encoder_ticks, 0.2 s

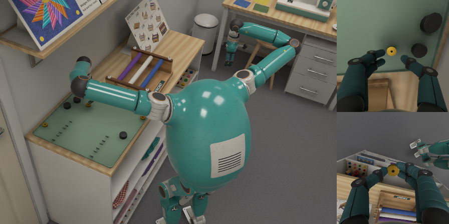R joints 98 107 -59 128 -65 94 77, 348 -339 217, 0 0 -100, -87 49 0, 18, tips 0 -19 145, 12 15 146, -12 17 147. L joints 106 90 -99 93 -76 71 55, 495 432 61, 0 0 -100, 85 53 0, 34, tips 0 26 146, 12 -25 147, -12 -25 147. Torso joints 431. Base. Camera -942 758 1403, 62 -36 -70, -43 -90 8
3168,3270,1381,3500,1303,3121,2922,18,0,-19,145,12,15,146,-12,17,147,3249,3068,921,3103,1179,2857,2668,34,0,26,146,12,-25,147,-12,-25,147,431,0,0,2048

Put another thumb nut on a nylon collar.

3168,3270,1382,3500,1303,3122,2922,3,0,-6,140,12,8,144,-12,6,143,3240,3064,919,3105,1176,2846,2671,34,0,26,146,12,-25,146,-12,-25,147,431,0,0,2048
